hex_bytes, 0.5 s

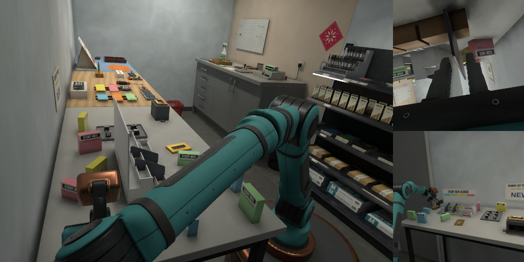R -154 388 391, -31 53 79, -93 -1 -36, 22. Base. Camera 453, 4 38 93, 99 -11 0

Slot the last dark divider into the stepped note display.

8177FE854800800800CD8800800800
